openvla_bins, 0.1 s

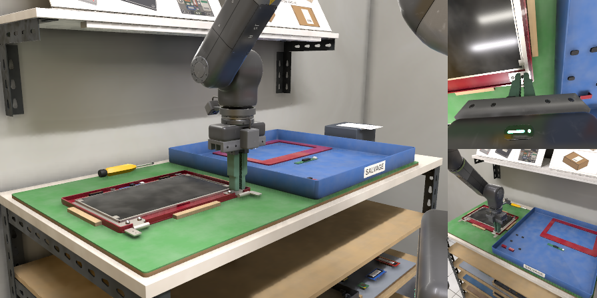R 27 68 853, 0 98 20, 76 -13 64, 6. Base. Camera 1064, 0 -98 -20

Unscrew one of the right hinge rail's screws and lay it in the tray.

128 126 128 128 128 128 0 128 128 128
